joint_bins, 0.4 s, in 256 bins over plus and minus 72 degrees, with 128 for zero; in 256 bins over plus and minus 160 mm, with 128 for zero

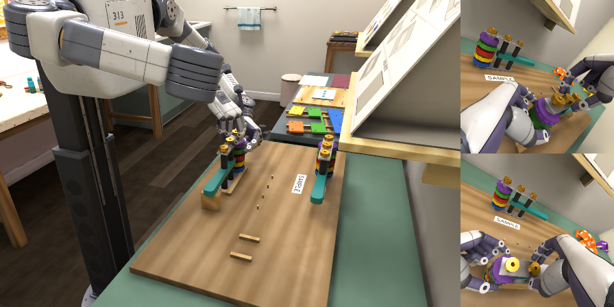R joints 79 -2 -106 115 49 -109 138, 370 66 159, 0 0 -100, 94 -35 0, 29, tips 14 25 124, 24 69 125, 7 69 125, -10 41 63, -21 39 57. L joints 3 60 -46 108 148 -23 -34, 374 123 102, -23 -91 -34, -97 24 0, 33, tips 15 -14 125, 15 -77 125, 6 -45 63, -10 -43 56, -22 -42 51. Torso joints 798. Base. Camera 687 -747 567, -32 83 -46, 93 36 -1

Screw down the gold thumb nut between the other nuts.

145 149 113 145 107 187 68 77 128 128 128 128 128 128 128 128 128 128 128 130 128 128 129 128 128 128 128 128 128 128 47 128 128 128 128 129 128 128 128 128 128 128 128 128 128 128 127 128 128 128
